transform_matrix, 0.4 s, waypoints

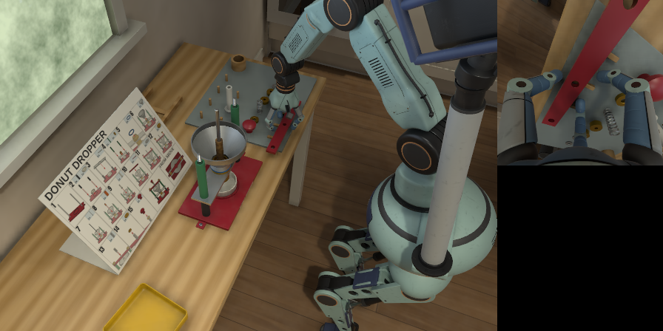R 394 -204 22, 1 1 -100, 100 -1 1, 59, tips 0 -39 147, 31 19 146, -31 19 146. Base. Camera 86 862 1120, 24 -60 -77, -93 -37 0
matrix: 0.012 1.000 0.007 0.394 1.000 -0.013 0.008 -0.204 0.008 0.007 -1.000 0.022; gripper: 0.059; thumb: 0.000 -0.039 0.147; index: 0.031 0.019 0.146; middle: -0.031 0.019 0.146
base: 0.000 0.000 0.000

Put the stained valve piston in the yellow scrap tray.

matrix: 0.002 1.000 0.004 0.394 1.000 -0.002 0.008 -0.203 0.008 0.004 -1.000 0.085; gripper: 0.036; thumb: 0.000 -0.025 0.147; index: 0.022 0.013 0.146; middle: -0.022 0.013 0.147
